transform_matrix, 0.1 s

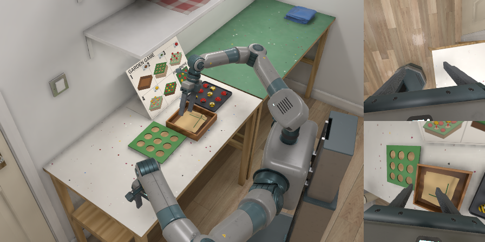R 585 -235 100, 7 39 -92, -19 -90 -39, 77. L 447 411 172, 0 0 -100, 97 -24 0, 128. Base. Camera 26 1073 1390, 29 -66 -69, -92 -39 -2
right matrix: 0.980 -0.185 0.071 0.585 -0.198 -0.900 0.388 -0.235 -0.008 -0.394 -0.919 0.100; gripper: 0.077
left matrix: 0.238 0.971 0.002 0.447 0.971 -0.238 0.001 0.411 0.001 0.002 -1.000 0.172; gripper: 0.128
base: 0.000 0.000 0.000

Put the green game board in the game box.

right matrix: 0.980 -0.193 0.048 0.616 -0.199 -0.951 0.236 -0.164 0.000 -0.241 -0.971 0.100; gripper: 0.107
left matrix: 0.238 0.971 0.004 0.446 0.971 -0.238 0.000 0.411 0.001 0.004 -1.000 0.172
